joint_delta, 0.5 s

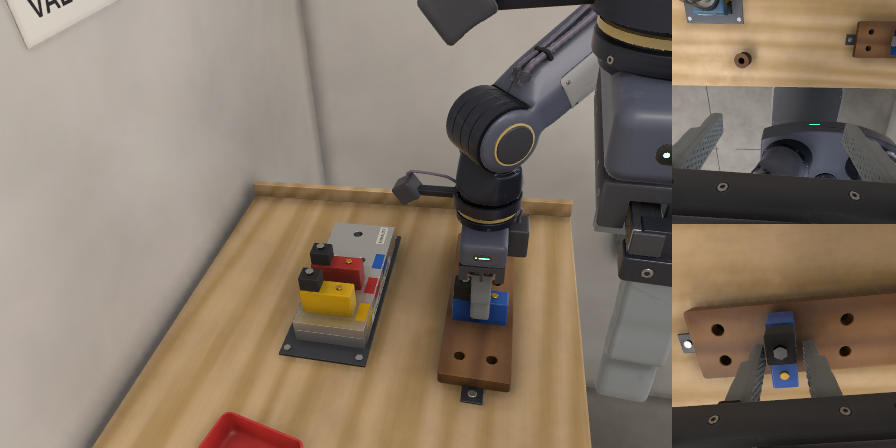R joints -15 33 10 98 -27 60 35, 449 -81 50, 0 0 -100, 7 -100 0, 34. L joints -35 5 -7 79 -18 105 24, 358 179 329, 0 0 -100, 0 -100 0, 110. Torso joints 478. Base. Camera 404 423 540, 32 -74 -60, -94 -33 -10

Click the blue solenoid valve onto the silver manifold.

R502509496507495483504466 B500500500
